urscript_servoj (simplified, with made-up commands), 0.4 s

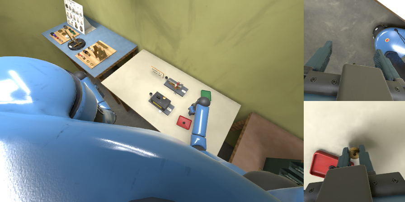R joints -5 5 92 0 -97 -29, 468 -185 37, 0 -1 -100, 55 -84 0, 22. L joints 60 15 95 0 -110 -60, 300 596 123, 0 0 -100, 0 -100 0, 94. Torso joints 801. Base. Camera 87 23 855, 40 16 -90, 38 -93 0
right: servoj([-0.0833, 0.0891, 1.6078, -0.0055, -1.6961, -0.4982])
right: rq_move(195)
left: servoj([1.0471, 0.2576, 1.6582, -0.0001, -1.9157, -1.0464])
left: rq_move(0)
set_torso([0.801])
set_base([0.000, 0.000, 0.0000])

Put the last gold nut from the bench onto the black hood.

right: servoj([-0.2186, 0.0984, 1.6684, -0.0032, -1.7650, -0.6773])
right: rq_move(254)
set_base([0.000, 0.000, -0.0001])
